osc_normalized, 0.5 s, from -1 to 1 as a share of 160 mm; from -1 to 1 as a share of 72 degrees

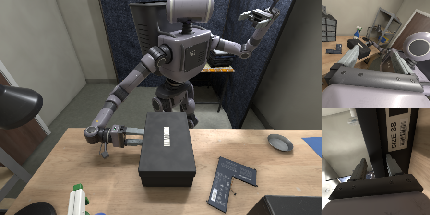R 305 -576 105, 69 72 -9, -6 -7 -100, 56. L 360 118 474, -15 -99 -7, -96 13 26, 94. Camera 686 -796 599, -59 53 -61, 68 73 -3

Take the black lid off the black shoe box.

[0.014, 0.015, 0.000, 0.000, 0.000, 0.000, 0.34, 0.000, 0.000, 0.000, 0.000, 0.000, 0.000, -1.00]
